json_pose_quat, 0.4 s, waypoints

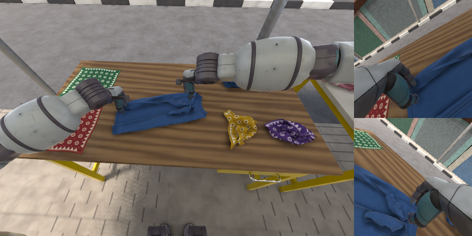R 690 -61 900, 0 0 -100, 98 19 0, 30, tips 21 33 153, 30 83 154, 6 83 155. L 646 280 841, 0 0 -100, -98 -18 0, 25, tips 21 -36 153, 30 -80 154, 6 -81 154. Base. Head 0 56. Camera 197 0 1407, 56 0 -83, 0 -100 0
{"right": {"position": [0.690, -0.061, 0.900], "rotation": [0.001, 0.638, 0.770, -0.001], "gripper": 0.030, "thumb": [0.021, 0.033, 0.153], "index": [0.030, 0.083, 0.154], "middle": [0.006, 0.083, 0.155]}, "left": {"position": [0.646, 0.280, 0.841], "rotation": [0.002, -0.767, 0.641, -0.001], "gripper": 0.025, "thumb": [0.021, -0.036, 0.153], "index": [0.030, -0.080, 0.154], "middle": [0.006, -0.081, 0.154]}, "base": [0.000, 0.000, 0.000], "head": [-0.001, 0.977]}

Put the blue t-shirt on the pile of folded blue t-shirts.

{"left": {"position": [0.652, 0.282, 0.897], "gripper": 0.028, "thumb": [0.021, -0.033, 0.153], "index": [0.030, -0.081, 0.154], "middle": [0.006, -0.082, 0.154]}}
